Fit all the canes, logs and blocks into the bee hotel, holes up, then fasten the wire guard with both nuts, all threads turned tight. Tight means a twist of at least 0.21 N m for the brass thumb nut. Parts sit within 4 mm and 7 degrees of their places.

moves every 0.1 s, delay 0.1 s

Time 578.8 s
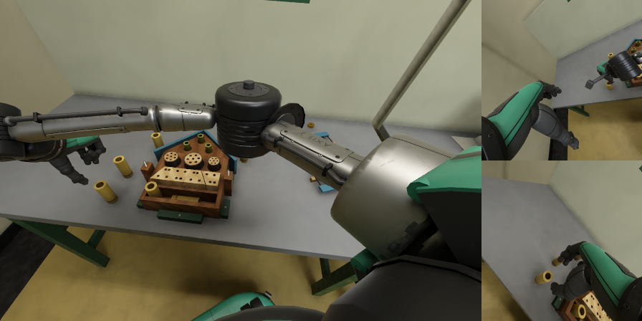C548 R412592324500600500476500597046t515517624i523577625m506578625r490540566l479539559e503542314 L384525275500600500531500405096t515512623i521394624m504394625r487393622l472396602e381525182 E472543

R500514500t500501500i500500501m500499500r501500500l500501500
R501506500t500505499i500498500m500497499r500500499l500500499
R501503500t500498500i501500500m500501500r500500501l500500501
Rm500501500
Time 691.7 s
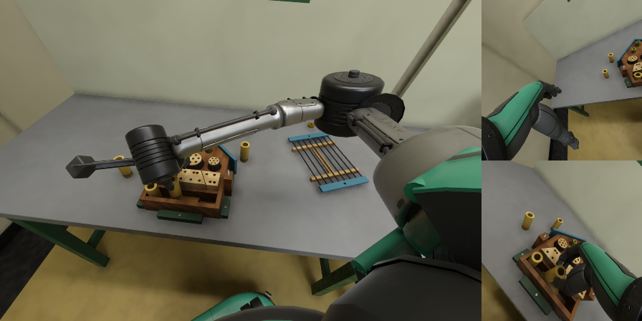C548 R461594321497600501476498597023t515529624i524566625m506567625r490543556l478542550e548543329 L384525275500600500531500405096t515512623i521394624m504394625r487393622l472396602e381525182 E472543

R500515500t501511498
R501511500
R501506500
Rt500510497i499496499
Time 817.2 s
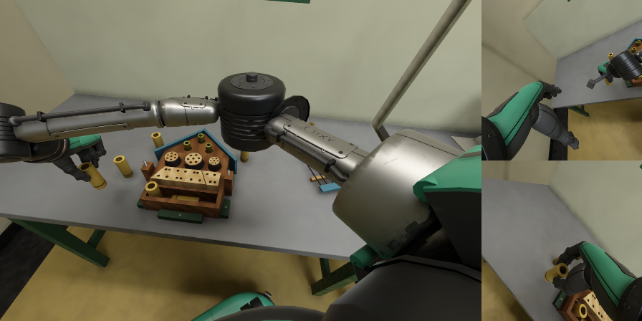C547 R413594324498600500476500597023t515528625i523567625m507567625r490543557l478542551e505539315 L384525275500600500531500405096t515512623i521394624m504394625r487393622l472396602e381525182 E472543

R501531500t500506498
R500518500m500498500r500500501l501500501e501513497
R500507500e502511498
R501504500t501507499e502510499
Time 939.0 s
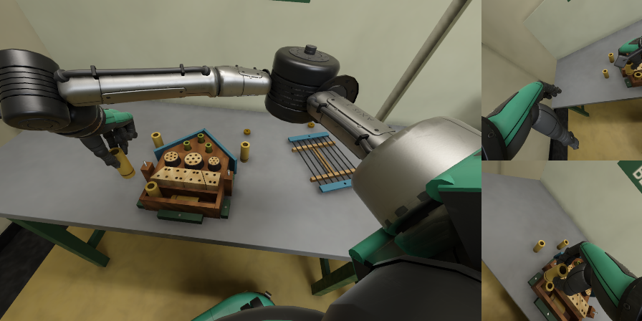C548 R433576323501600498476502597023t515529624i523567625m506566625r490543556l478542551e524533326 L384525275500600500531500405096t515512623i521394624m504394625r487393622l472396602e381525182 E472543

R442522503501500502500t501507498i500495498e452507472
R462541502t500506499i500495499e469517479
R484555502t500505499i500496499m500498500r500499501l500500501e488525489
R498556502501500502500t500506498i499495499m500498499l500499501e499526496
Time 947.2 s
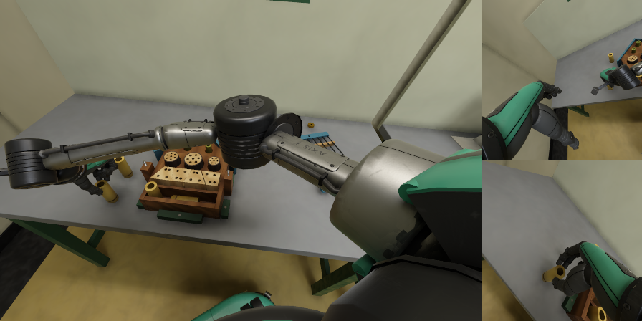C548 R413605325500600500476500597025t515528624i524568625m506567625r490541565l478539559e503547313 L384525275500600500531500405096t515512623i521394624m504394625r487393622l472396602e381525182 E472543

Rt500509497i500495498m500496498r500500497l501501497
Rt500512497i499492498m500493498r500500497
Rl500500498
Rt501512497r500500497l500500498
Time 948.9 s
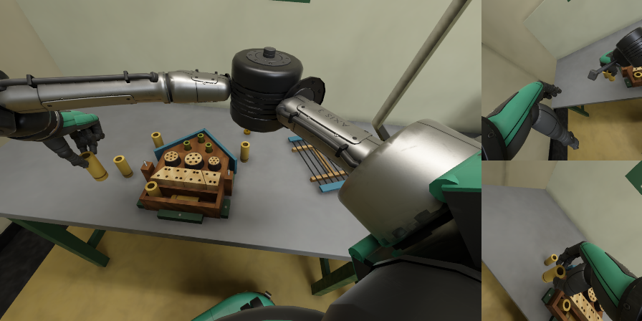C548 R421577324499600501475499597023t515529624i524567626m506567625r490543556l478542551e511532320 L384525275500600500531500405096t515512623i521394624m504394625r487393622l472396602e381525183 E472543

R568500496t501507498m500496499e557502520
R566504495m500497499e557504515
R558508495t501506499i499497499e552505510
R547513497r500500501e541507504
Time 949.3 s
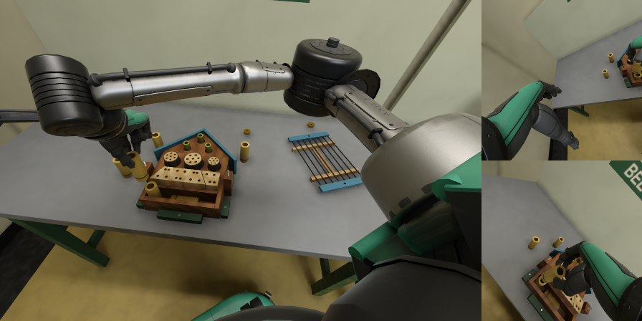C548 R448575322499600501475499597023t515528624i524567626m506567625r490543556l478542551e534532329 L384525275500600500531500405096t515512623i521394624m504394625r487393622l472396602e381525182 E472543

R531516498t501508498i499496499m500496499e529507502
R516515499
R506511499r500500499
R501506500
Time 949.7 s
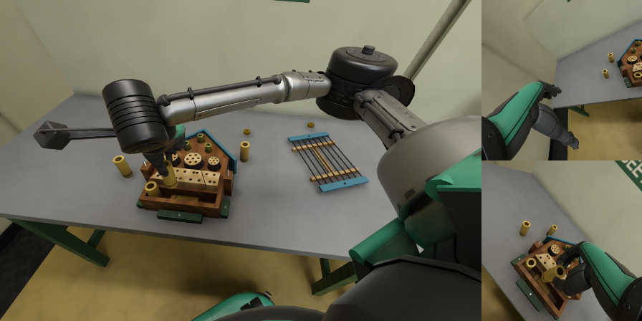C548 R462581321499600500475500597023t515528624i524567625m506566625r490543557l478542551e547534330 L384525275500600500531500405096t515512623i521394624m504394625r487393622l472396602e381525182 E472543

hold
R500501500
Rr500501500
hold
hold
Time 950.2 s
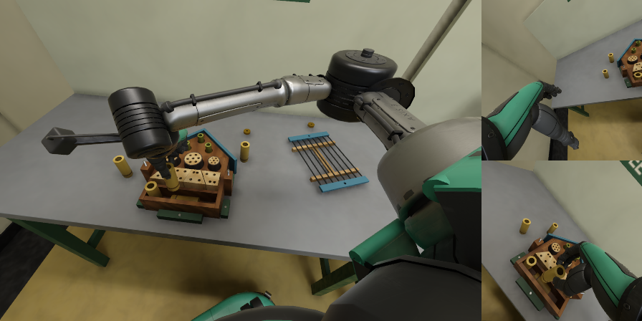C548 R462582321500600500475500597023t515528624i524567625m506566625r490543556l478542551e547535330 L384525275500600500531500405096t515512623i521394624m504394625r487393622l472396602e381525182 E472543

R501502499501500500500
R502505499502500500500
R502509499502500499500
R501511500
R499511500
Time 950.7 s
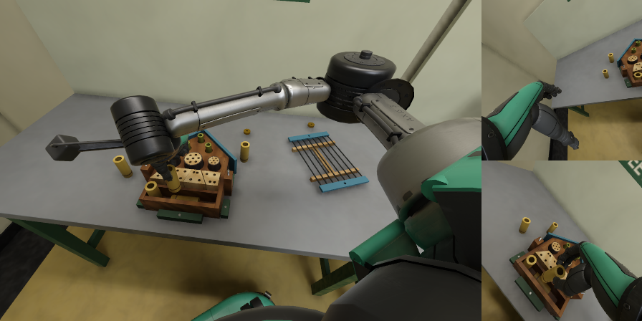C548 R463584321500600502475498597023t515528624i524567625m506566625r490543556l478542551e547536330 L384525275500600500531500405096t515512623i521394624m504394625r487393622l472396602e381525182 E472543

R497511500
R497508500
R498504500
R499501500
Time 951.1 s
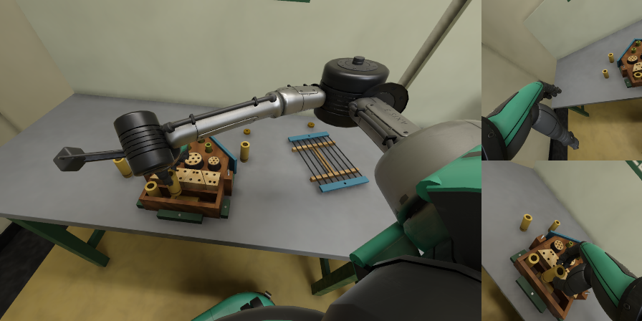C548 R462589321501600502475498597023t515528624i524567625m506566625r490543556l478542551e546538330 L384525275500600500531500405096t515512623i521394624m504394625r487393622l472396602e381525182 E472543

R500501500
hold
hold
R500499500
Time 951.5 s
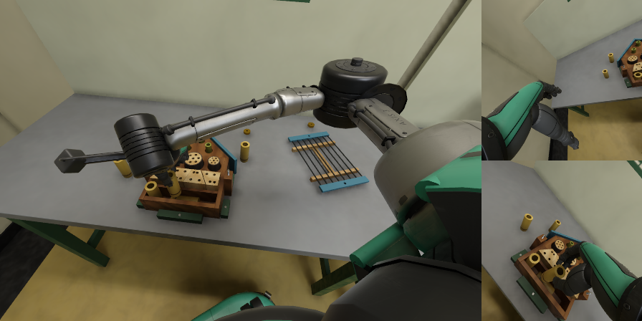C548 R462589321501600502475498597023t515528624i524567625m506566625r490543556l478542551e546538330 L384525275500600500531500405096t515512623i521394624m504394625r487393622l472396602e381525182 E472543

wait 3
R500501500500500501500
R500502500
R500505500
R500507500
R500508500
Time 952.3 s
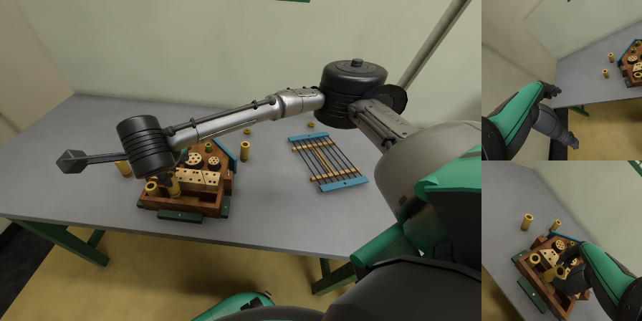C548 R461590321500600502475498597023t515528624i524567625m506566625r490543556l478542551e546539330 L384525275500600500531500405096t515512623i521394624m504394625r487393622l472396602e381525182 E472543

R500507500
R500504500
hold
R500500499t500508498m500495498
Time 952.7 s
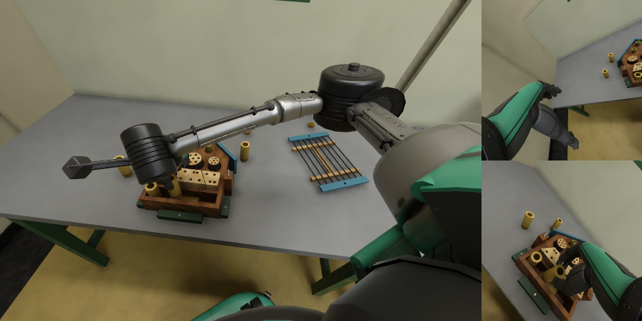C548 R461593321500600502475498597023t515528624i524567625m506566625r490543556l478542551e546540330 L384525275500600500531500405096t515512623i521394624m504394625r487393622l472396602e381525182 E472543

hold
hold
hold
R501504500t500506499i500497500m500497499
R501509501r500499501
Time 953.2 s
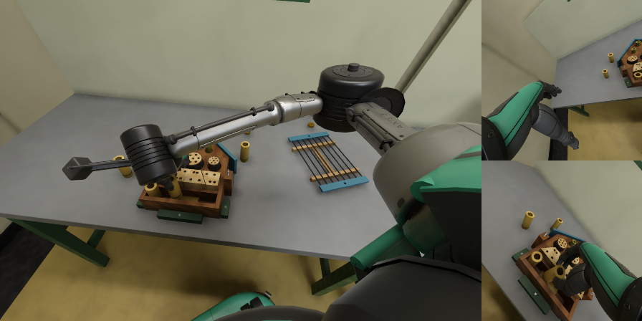C548 R461593321500600502475498597023t515528624i524567625m507566625r490543556l478542551e546540330 L384525275500600500531500405096t515512623i521394624m504394625r487393622l472396602e381525182 E472543

R501515501i500497499l501500501e499503499
R500516500t500505499
R500511500t500504499i499498499m500498499r500500501
Rl500499501
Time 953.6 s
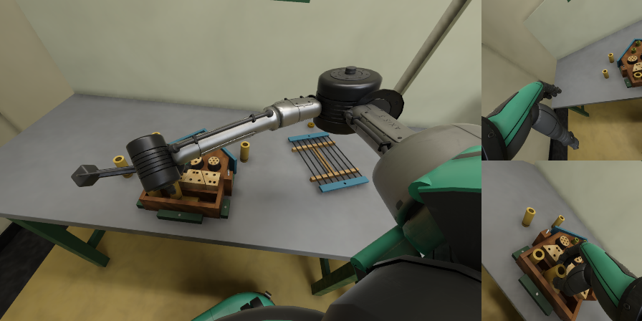C548 R461598321500600502476498597023t515528624i524567625m507566625r490542557l479542552e546542329 L384525275500600500531500405096t515512623i521394624m504394625r487393622l472396602e381525182 E472543

Rt500505499r500500501
Rt501507498i500496499m500498499
Rt501509498m500497499r500500499
R500501500l500501499
Rt501510498i499495499m500496499r499501498
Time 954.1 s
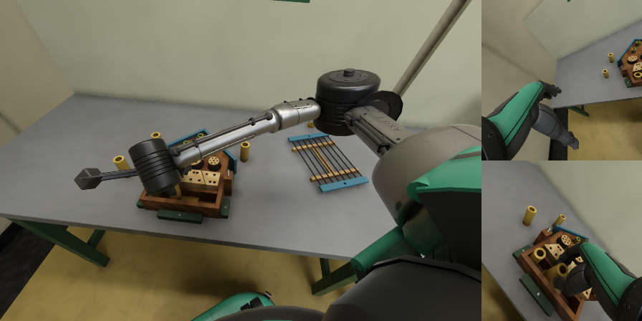C548 R461599321500600502475498597023t515528624i524567625m507566624r490542558l478541552e546542329 L384525275500600500531500405096t515512623i521394624m504394625r487393622l472396602e381525182 E472543

hold
R500498500t501511497i499493498m499495498
R500492500
R500485500i499494499m500496499
R500478499t502510497
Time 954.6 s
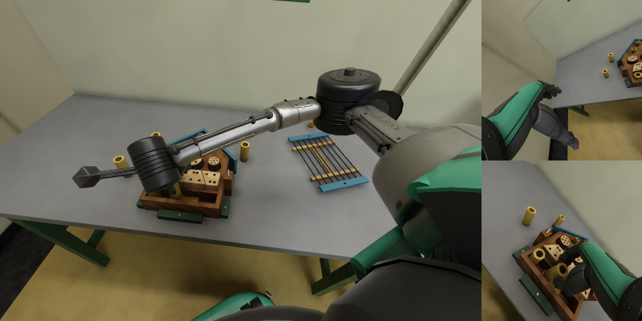C548 R462598321500600502475498597022t515529624i524567625m506565624r489543556l478542551e546542329 L384525275500600500531500405096t515512623i521394624m504394625r487393622l472396602e381525182 E472543

R500478499
R501484500
R500492500t501509498l500500499
R500496500
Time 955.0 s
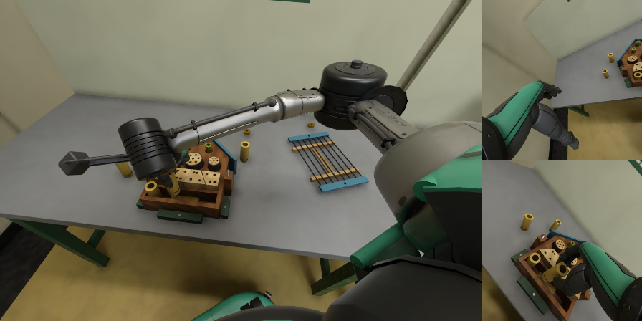C548 R462590321500600502475498597023t516529624i524568626m506565625r489543556l478542551e547539330 L384525275500600500531500405096t515512623i521394624m504394625r487393622l472396602e381525182 E472543

Rt501508498
R500498500m500497499
hold
Ri499495498
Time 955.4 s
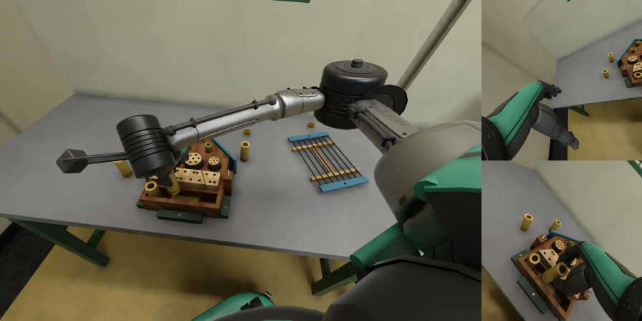C548 R462590321500600502475498597023t515529624i524567626m506565625r489543556l478542551e547539330 L384525275500600500531500405096t515512623i521394624m504394625r487393622l472396602e381525182 E472543

Rt501508498
Ri499495499
Rt501510498i499494499
R500495500t501511497i499493498m500496498
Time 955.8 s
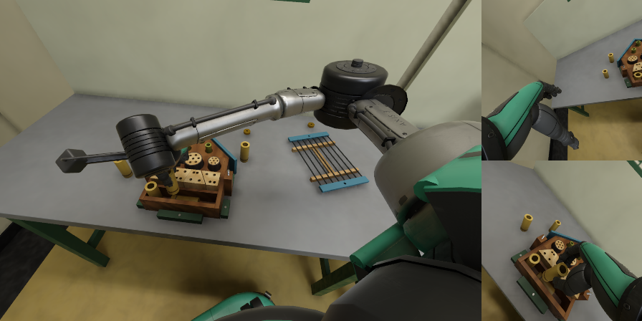C548 R462590321500600502475498597023t516529624i524568625m506565625r489543556l478542551e547539330 L384525275500600500531500405096t515512623i521394624m504394625r487393622l472396602e381525182 E472543

R500487500i499493498
R493477500t501510498m500496499e491487500
R479468501m500497499e479483500
R461469503e463484497
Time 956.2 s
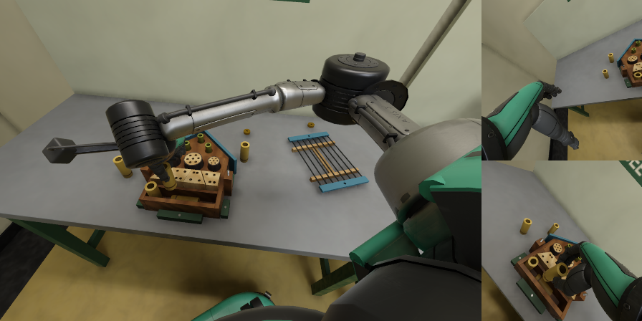C548 R459583321500600502475498597023t515529624i524567625m506565624r489543556l478542551e545536330 L384525275500600500531500405096t515512623i521394624m504394625r487393622l472396602e381525182 E472543

R445480504e450490492
R434491504t501509497i499494499e444495487
R431498504501500501500i499495499e441498481
R433506504t500508498m500498499e444502477
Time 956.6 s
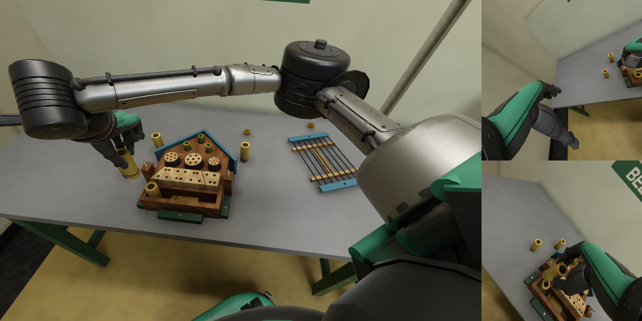C548 R437576323500600502476498597023t516529624i524567625m506565624r489543556l478542551e527532327 L384525275500600500531500405096t515512623i521394624m504394625r487393622l472396602e381525182 E472543

R437516504501501502500e448505473
R452532503t501511497i499493498m500496499
R474549502
R493557502
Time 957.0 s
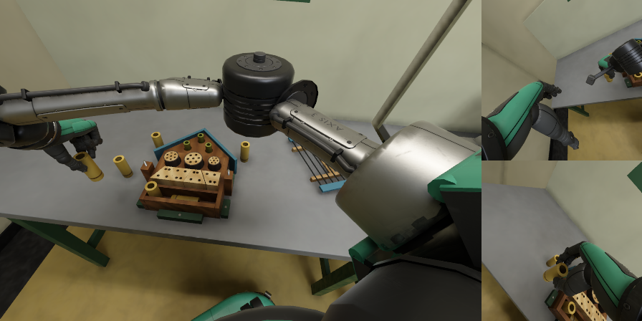C548 R414584324500600502477498597022t515529624i524567625m506565624r489543556l478542551e506533317 L384525275500600500531500405096t515512623i521394624m504394625r487393622l472396602e381525183 E472543

R501553501e502534495
R502539501501500501500
R501524499
R500512500
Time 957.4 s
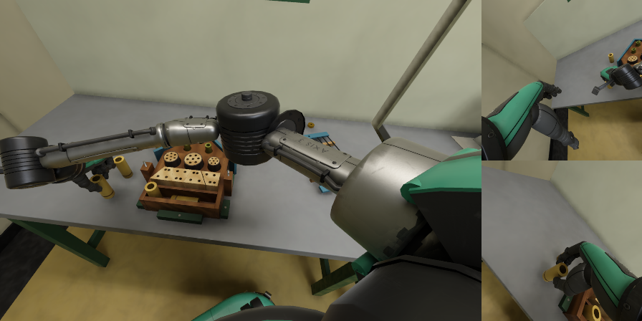C548 R414604325499600503476497597022t515529624i524567625m506565625r489543556l478542551e504546314 L384525275500600500531500405096t515512623i521394624m504394625r487393622l472396602e381525182 E472543

R500506500
R500503500
hold
hold
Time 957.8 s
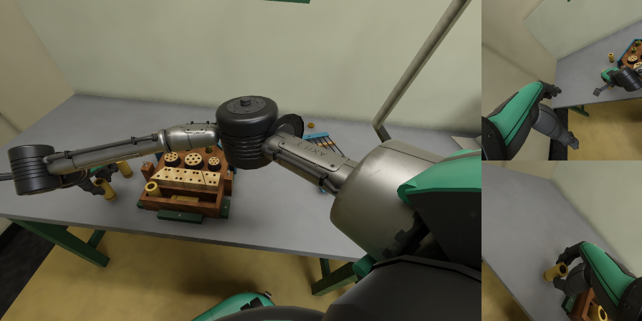C548 R413606325498600503476496597022t515529624i524567625m506565625r489543556l478542551e504548313 L384525275500600500531500405096t515512623i521394624m504394625r487393622l472396602e381525182 E472543

R501500500
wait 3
R499502499
R499504499500500499500
R499506499
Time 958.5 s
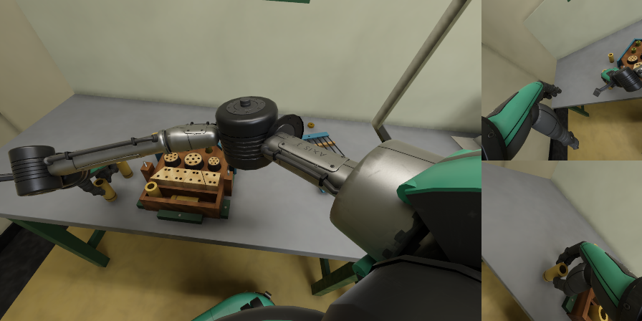C548 R413607324499600503476496597022t515529624i524567625m506565625r489543556l478542551e504548313 L384525275500600500531500405096t515512623i521394624m504394625r487393622l472396602e381525182 E472543

R500505500500500499500e499507497
R500503500e500509498
R500501500t502510498i498494499m500497499e501508498
hold
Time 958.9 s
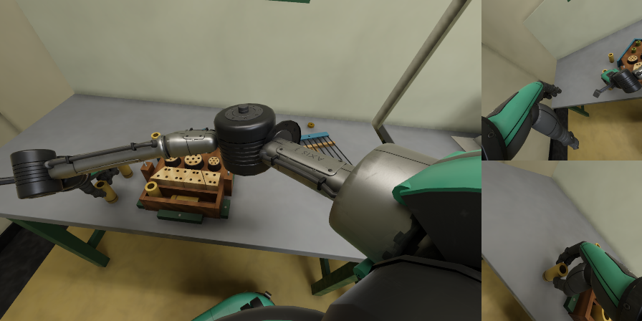C548 R413608324500600503476497597022t515529624i524567625m506565625r489543556l478542551e504550312 L384525275500600500531500405096t515512623i521394624m504394625r487393622l472396602e381525182 E472543

hold
hold
Rt501508498
Rt501506499i500496499m500498500
Rt500502500i500499500m500499500
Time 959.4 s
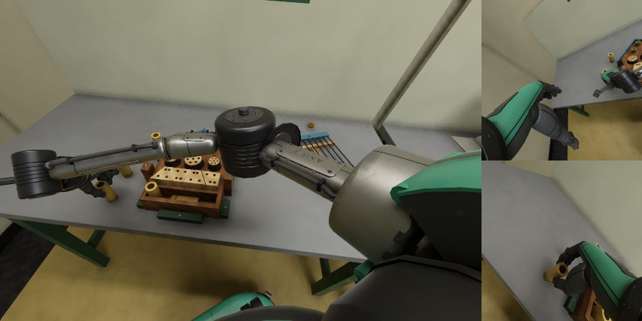C548 R413609324500600503476497597023t516529624i523568626m506565625r489543556l478542551e504551312 L384525275500600500531500405096t515512623i521394624m504394625r487393622l472396602e381525182 E472543

Rt500499500i500501500m500501500
Ri500502500
Rt500498500i500502500m500502500
Rt500498500i500502500m500503500
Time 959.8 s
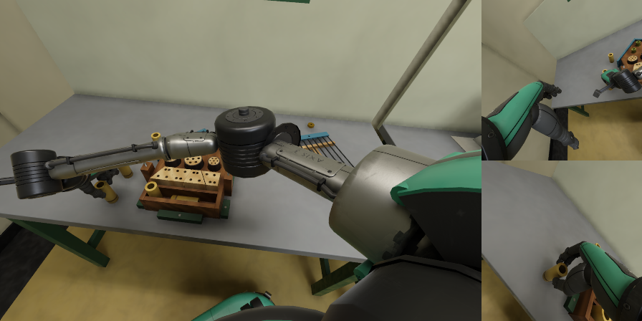C548 R413609324500600503476497597026t516527624i524569626m506566625r489543556l478542551e504551312 L384525275500600500531500405096t515512623i521394624m504394625r487393622l472396602e381525182 E472543

Rt500494500i500505500m500506500r500499501l500499501
Rt500489500i500510500m500511500r500500503l501497503
Rt500489500m500510501r500499504l501499504
Rr501497505l501499503
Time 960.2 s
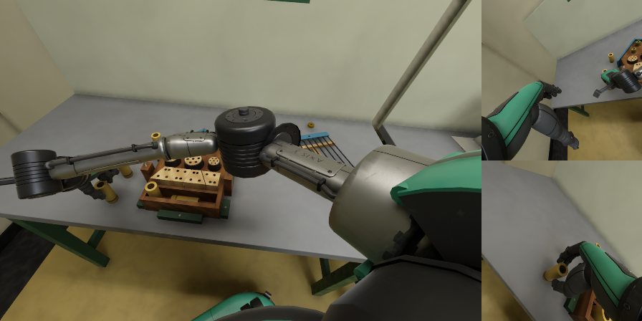C548 R413609324500600503476497597038t516521624i524575626m506573625r490543557l478540552e504551312 L384525275500600500531500405096t515512623i521394624m504394625r487393622l472396602e381525182 E472543

Rt499496500m500503500r500498506l501500505
hold
Rl500500504
Rr500500502l500500502
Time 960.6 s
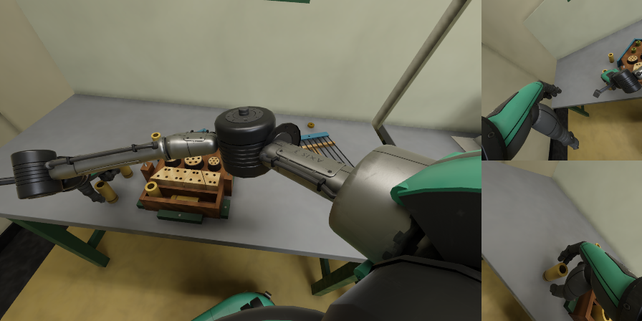C548 R413609324500600503476497597051t515514625i524580626m507580625r490540564l479539557e504551312 L384525275500600500531500405096t515512623i521394624m504394625r487393622l472396602e381525182 E472543

hold
hold
R501493500
R501483500
R500468500
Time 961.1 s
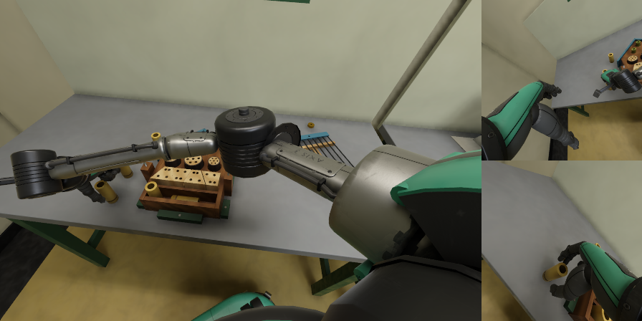C548 R413608324500600503476497597052t515513625i524580626m507580625r490540566l478539559e504551312 L384525275500600500531500405096t515512623i521394624m504394625r487393622l472396602e381525182 E472543

R500458500499500499500
R500456499498500499500
R500462499497500500500e500477505
R500473500e500478505
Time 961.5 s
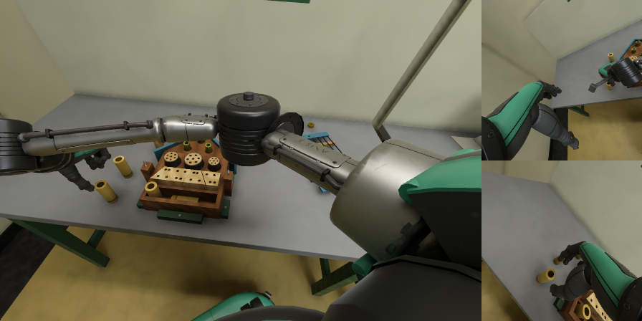C548 R413593324500600502476498597052t515513625i524580626m507580625r490540566l478539559e504545314 L384525275500600500531500405096t515512623i521394624m504394625r487393622l472396602e381525182 E472543

R501482500e500483503
R501492500e500492501
hold
R500500500
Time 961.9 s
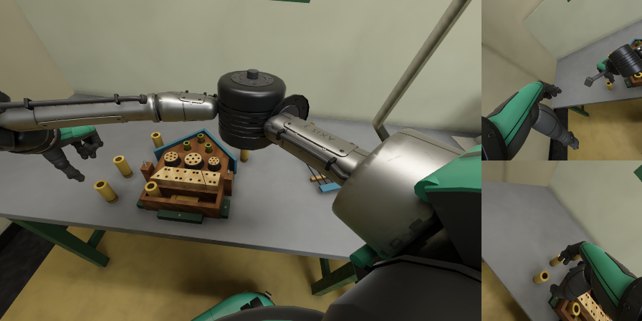C548 R413585324500600500476500597052t515513625i524580626m507580625r490540566l478539559e504538315 L384525275500600500531500405096t515512623i521394624m504394625r487393622l472396602e381525182 E472543

hold
R500501500t500503500i500497500m500497500
R499506501i500498500m500499500
R498514501499500500500t501508499i500496499m500497499r500500498l501500499
R497523500t500501500i500499500m500499500r501500500l501500500
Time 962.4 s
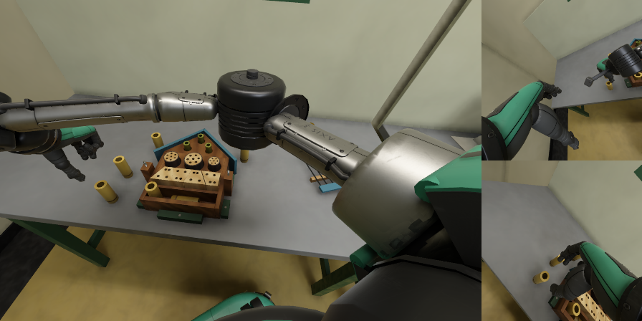C548 R413586324500600500476500597048t515515625i524578626m506578625r490540566l478539559e504539315 L384525275500600500531500405096t515512623i521394624m504394625r487393622l472396602e381525182 E472543

R498528500500499500500t500504500i500497500m500497500r500500499
R499522500t500499500i500499500m500499500r500500501l500500501
R500513500500500500500m500499500
R501506500
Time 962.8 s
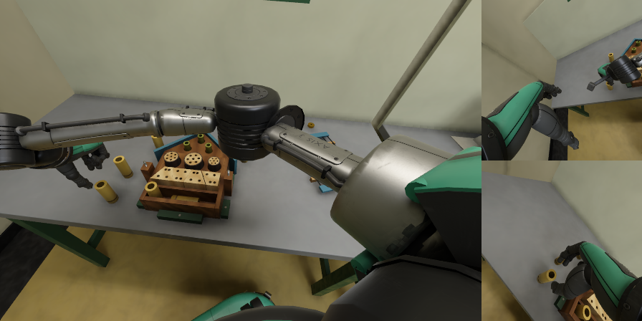C548 R412595324500600500475500597042t515519624i524576625m506576625r490540565l479539559e503543314 L384525275500600500531500405096t515512623i521394624m504394625r487393622l472396602e381525182 E472543

R501504500t500499500
hold
hold
hold
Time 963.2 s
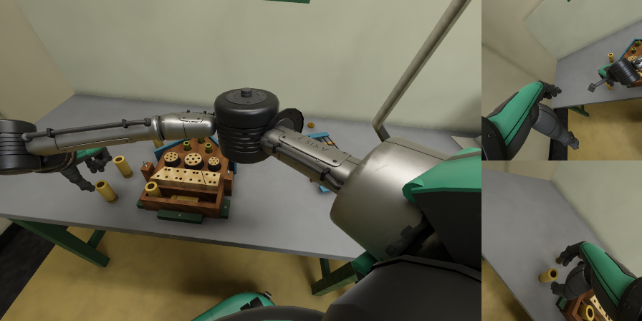C548 R412597324500600500476501597043t515518624i524576625m506576625r490540566l479539560e503544313 L384525275500600500531500405096t515512623i521394624m504394625r487393622l472396602e381525182 E472543

R500505500t500502500i500499500
R500512501t500506500i500497500m500497500r500500499l500500499
R500517501t500504500m500496500r500499500l501500500
R500516501t500504500m500498500r500500499
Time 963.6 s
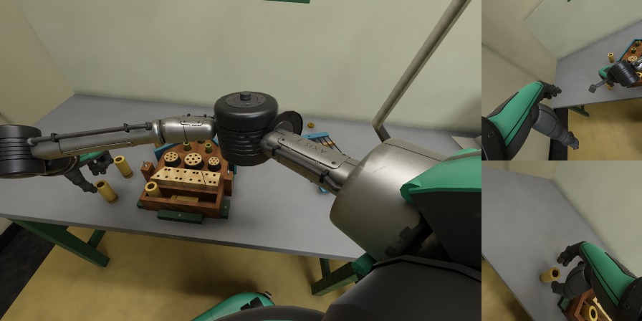C548 R412601325500600499476501597038t515521624i524574625m506574625r490540566l479539559e503545313 L384525275500600500531500405096t515512623i521394624m504394625r487393622l472396602e381525182 E472543

R500513500t500501500i500498500m500499500r500500501l500500501
R500510499t500501500i500499500e500501500
Rt500506499i500496500m500496500r500500499l500500499
Rt499500500i500500501m500500501r500500499l500500499
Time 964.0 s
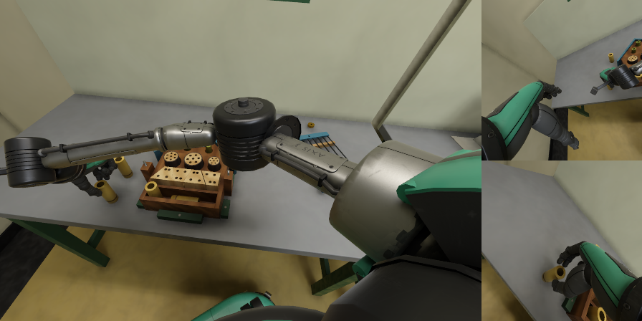C548 R412606324500600499476501597034t515523624i524572625m506573625r490540566l479539560e503547312 L384525275500600500531500405096t515512623i521394624m504394625r487393622l472396602e381525182 E472543

Rt500505499i500497499m500498499
Rt500500501i500498500m500498500r500500501l500500501
Rt500503501i500495500m500495500
hold
Rt500502500i500499500m500499500
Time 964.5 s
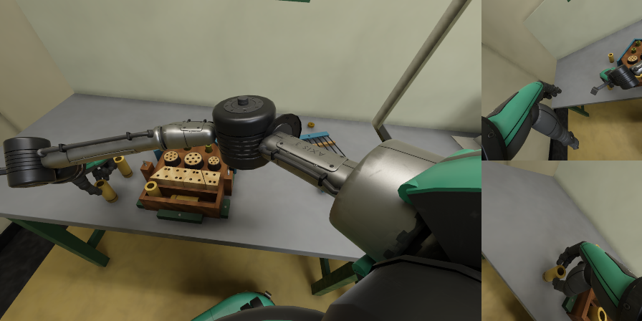C548 R412605324500600499476501597027t515526624i524568625m506569625r490540566l479539560e503547312 L384525275500600500531500405096t515512623i521394624m504394625r487393622l472396602e381525182 E472543

Rt500508498i499498499m500498499r500500498l500500498
Rt501512496i499496498m500496498r500500497l501500497
Rt501509497
Rt501510498i500493499m500494499r500500497l501501497
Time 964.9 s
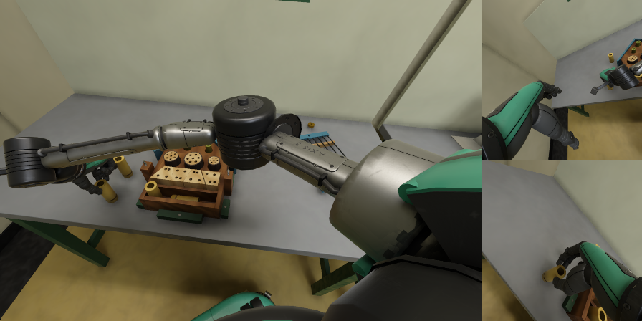C548 R412605324500600499476501597024t515529624i523567625m506568625r490540564l479539558e503547312 L384525275500600500531500405096t515512623i521394624m504394625r487393622l472396602e381525182 E472543

Rt501512497i499492498m500493498r500500497
Rt501513497l500500498
Rr500500497l500500498
Rt501512497i499494499m499495498l500500498
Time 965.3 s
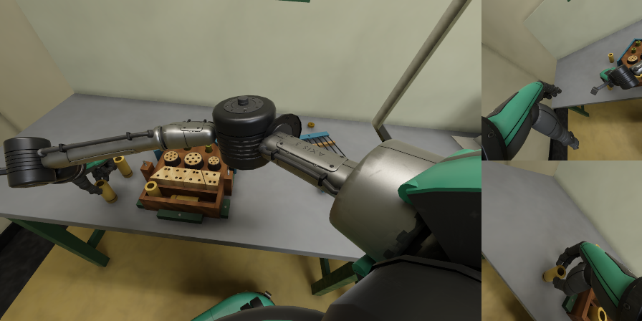C548 R412605324500600499476501597023t515528624i524566625m507567625r490540561l479540555e503547312 L384525275500600500531500405096t515512623i521394624m504394625r487393622l472396602e381525182 E472543

Rt501511497i500495499r500501497l500501498
Rl500501498
Rt501510498m500496499r500501498l500501498
R500499500t500509498i499495499r500501498
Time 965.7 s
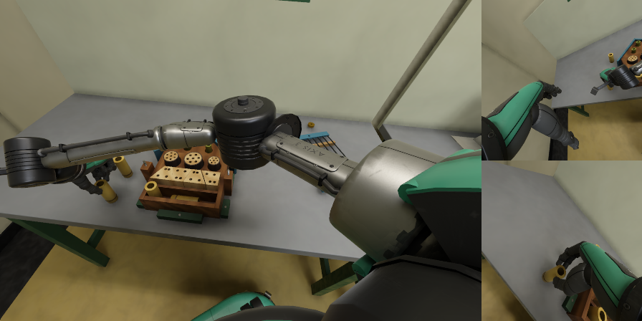C548 R412605324500600499476501597023t515529624i524566625m506567625r490541558l479541553e503547312 L384525275500600500531500405096t515512623i521394624m504394625r487393622l472396602e381525182 E472543

R500494500t500508498m500497499l500501499
R500486500i499496499r499501499
R500470500t501507498r499502500
R501456500
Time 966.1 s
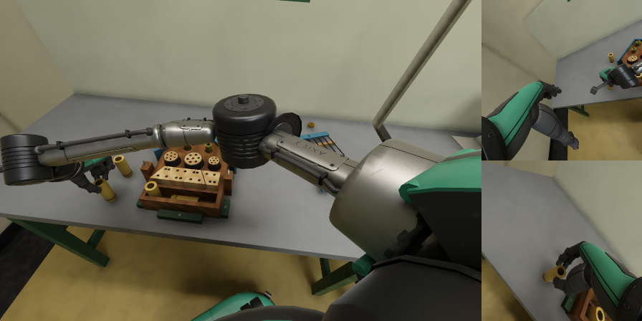C548 R412603324500600499476501597023t515528624i524566625m506567625r490542556l478542551e503546313 L384525275500600500531500405096t515512623i521394624m504394625r487393622l472396602e381525182 E472543

R504443500m500497499r500501501l501499501e504474507
R512440499t501508498e510466511
R531453497t501510498i499495499m500496499e526468520
R552472496500500500500r500500499l500501499e543481527
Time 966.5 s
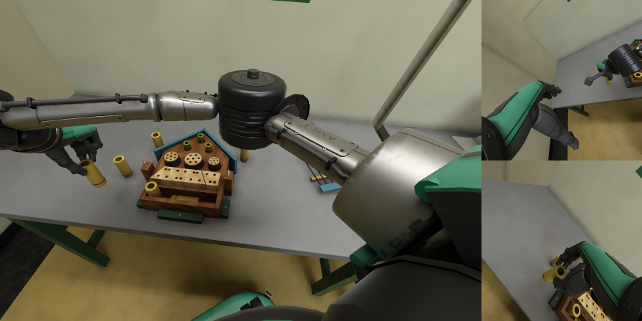C548 R414582324500600500476500597023t515528624i524566625m506567625r490543557l479541552e505536316 L384525275500600500531500405096t515512623i521394624m504394625r487393622l472396602e381525182 E472543

R565488496500500500500e554494528
R568496496t501509498e558500524
R568502496t501508498e558503518
R564505496t500507499i499495499m501497499e557505513
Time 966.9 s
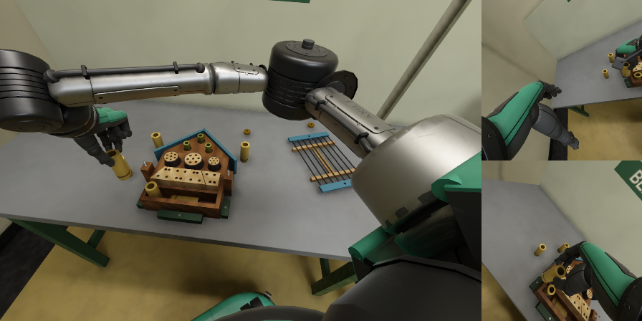C548 R437575323499600500476499597023t515529624i524567626m506567625r490543556l478542551e525531326 L384525275500600500531500405096t515512623i521394624m504394625r487393622l472396602e381525182 E472543

R553510496t500506499e547506507
R540516496i499496499r500500501l500499501
R523516498t501506498i499497499m500498499
R510513499t501505498i500498499r500499502l501499502
